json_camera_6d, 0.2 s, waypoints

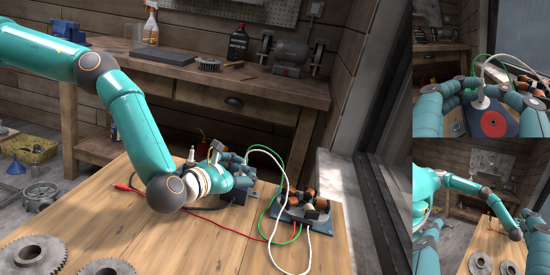R -293 -20 296, 11 -31 95, 99 -8 -14, 126, tips 0 -75 146, 12 74 147, -12 74 147. L 88 65 720, 68 -14 72, 71 40 -58, 4, tips 0 11 128, 12 -8 130, -12 -11 131. Base. Camera 398, 14 -91 -40
{"right": {"position": [-0.293, -0.020, 0.296], "rotation": [-0.119, -0.949, -0.293, 0.986, -0.080, -0.143], "gripper": 0.126, "thumb": [0.000, -0.075, 0.146], "index": [0.012, 0.074, 0.147], "middle": [-0.012, 0.074, 0.147]}, "left": {"position": [0.088, 0.065, 0.720], "rotation": [0.205, -0.905, -0.374, 0.706, 0.401, -0.583], "gripper": 0.004, "thumb": [0.000, 0.011, 0.128], "index": [0.012, -0.008, 0.130], "middle": [-0.012, -0.011, 0.131]}, "base": [0.000, 0.000, 0.000]}

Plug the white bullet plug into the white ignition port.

{"right": {"position": [-0.292, -0.020, 0.296], "rotation": [-0.118, -0.949, -0.293, 0.987, -0.079, -0.143], "gripper": 0.126, "thumb": [0.000, -0.075, 0.146], "index": [0.012, 0.074, 0.147], "middle": [-0.012, 0.074, 0.147]}, "left": {"position": [0.084, 0.083, 0.727], "rotation": [0.218, -0.903, -0.371, 0.702, 0.409, -0.583], "gripper": 0.000, "thumb": [0.000, -0.004, 0.118], "index": [0.012, 0.005, 0.123], "middle": [-0.012, 0.002, 0.123]}, "base": [0.000, 0.000, 0.000]}
